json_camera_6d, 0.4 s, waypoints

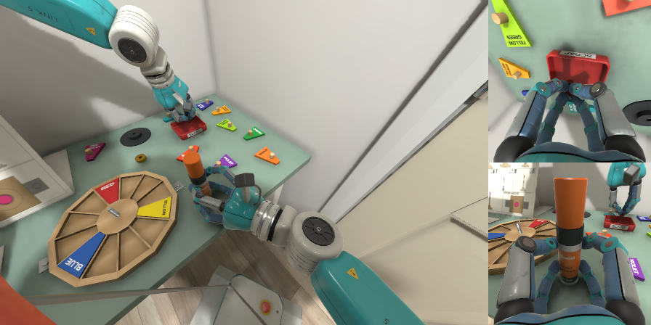R -83 49 327, -85 -33 41, 42 3 91, 36, tips 0 -25 122, 25 0 121, 0 25 122, -26 0 122. L -174 -140 486, 8 38 92, -5 93 -38, 4, tips 0 8 121, 11 0 123, 0 -10 122, -12 0 124. Base. Head 23 49. Camera 1108, 0 -66 -75
{"right": {"position": [-0.083, 0.049, 0.327], "rotation": [0.310, -0.944, -0.117, 0.422, 0.026, 0.906], "gripper": 0.036, "thumb": [0.000, -0.025, 0.122], "index": [0.025, 0.000, 0.121], "middle": [0.000, 0.025, 0.122], "ring": [-0.026, 0.000, 0.122]}, "left": {"position": [-0.174, -0.140, 0.486], "rotation": [0.996, 0.016, -0.092, -0.050, 0.925, -0.376], "gripper": 0.004, "thumb": [0.000, 0.008, 0.121], "index": [0.011, 0.000, 0.123], "middle": [0.000, -0.010, 0.122], "ring": [-0.012, 0.000, 0.124]}, "base": [0.000, 0.000, 0.000], "head": [0.400, 0.850]}

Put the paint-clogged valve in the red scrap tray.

{"right": {"position": [-0.082, 0.050, 0.328], "rotation": [0.309, -0.944, -0.115, 0.425, 0.029, 0.905], "gripper": 0.022, "thumb": [0.000, -0.001, 0.110], "index": [-0.007, 0.000, 0.102], "middle": [0.001, -0.007, 0.103], "ring": [0.007, 0.000, 0.103]}, "left": {"position": [-0.176, -0.136, 0.496], "rotation": [0.996, 0.017, -0.091, -0.050, 0.925, -0.376], "gripper": 0.000, "thumb": [0.000, -0.002, 0.115], "index": [-0.009, 0.000, 0.110], "middle": [0.000, 0.007, 0.111], "ring": [0.009, 0.000, 0.111]}, "base": [0.000, 0.000, 0.000], "head": [0.400, 0.850]}
